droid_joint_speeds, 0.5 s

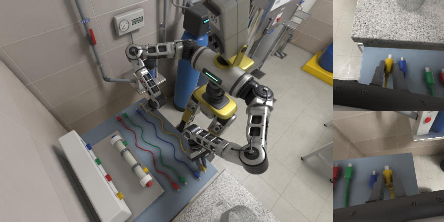R joints 91 35 -123 119 -114 102 171, 353 -265 39, 11 -65 -76, -99 -14 -1, 19. L joints 92 31 -123 119 -112 101 171, 355 245 41, 13 64 -76, 98 -19 0, 19. Torso joints 452. Base. Camera 693 303 911, -40 -42 -82, -76 65 4

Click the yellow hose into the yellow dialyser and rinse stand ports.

[0.31, 0.06, 0.14, 0.27, -0.01, -0.02, -0.27, 1.00, 0.28, 0.01, 0.13, 0.22, -0.03, 0.02, -0.39, 1.00, 0.004, 0.000, 0.000, 0.000]
